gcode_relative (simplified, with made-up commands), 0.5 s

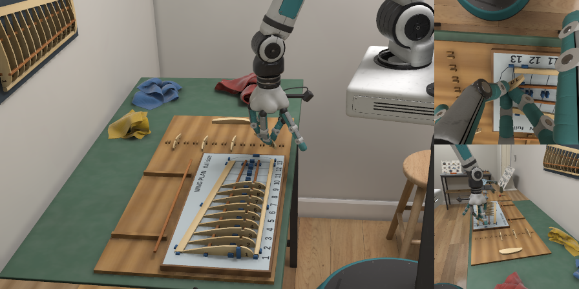R 360 201 91, 0 -1 -100, 62 78 -1, 2, tips 0 -7 146, 100 -33 140, 6 8 147, -6 7 148, -95 -31 143. Base. Camera -86 1622 840, 34 -82 -46, -93 -36 -5

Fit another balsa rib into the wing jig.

G91 G1 X1.6 Y49.5 Z0.1 A0.1 B0.0 C19.4 S0.0
